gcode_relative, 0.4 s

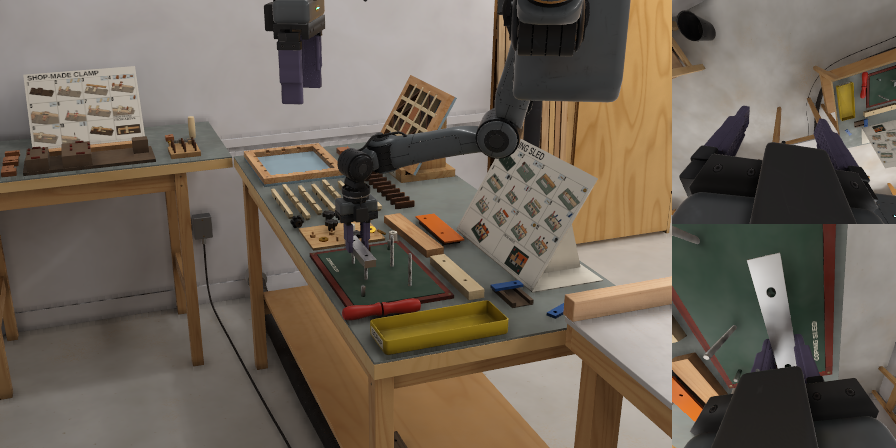R 453 -289 72, 0 0 -100, 87 49 0, 30. L 371 466 632, 0 0 -100, 0 -100 0, 94. Base. Camera 62 1597 883, 21 -91 -36, -98 -22 -2

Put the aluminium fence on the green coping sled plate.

T1 G91 G1 X2.6 Y1.5 Z-11.7 A0.0 B0.0 C0.0 S0.0
